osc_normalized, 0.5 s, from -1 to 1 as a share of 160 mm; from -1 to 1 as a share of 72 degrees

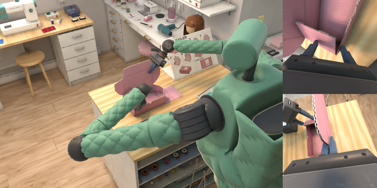R 833 9 197, 1 71 -71, 100 3 4, 3. L 703 190 89, 51 2 -86, -86 -3 -52, 74. Base. Camera -520 751 1251, 70 -35 -63, -48 -88 -4

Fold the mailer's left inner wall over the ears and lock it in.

[0.002, -0.003, -0.002, 0.000, 0.000, 0.000, 1.00, 0.029, -0.151, -0.117, -0.007, 0.248, 0.000, -0.24, 0.000, 0.000, 0.000]
